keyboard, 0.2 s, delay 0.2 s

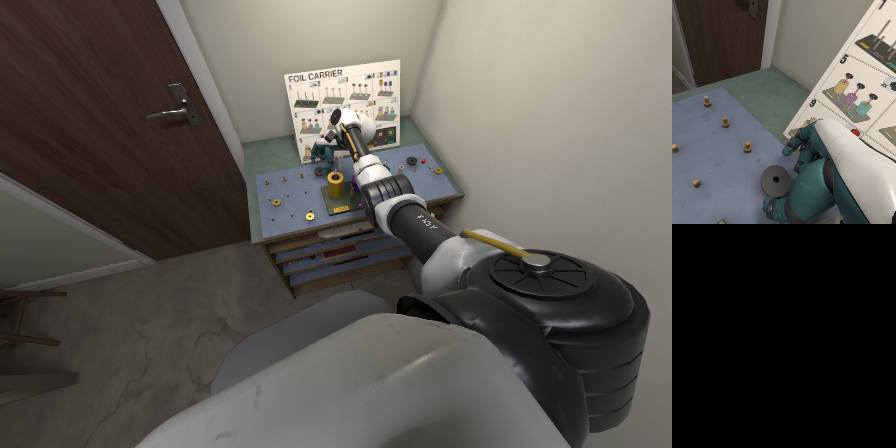R -58 618 622, -29 93 -24, -64 0 76, 36, tips 15 11 124, 15 82 125, 7 43 74, -10 40 66, -21 39 60. Base. Camera 672, 0 86 52, 100 0 0

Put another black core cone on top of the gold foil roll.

> f10 s1
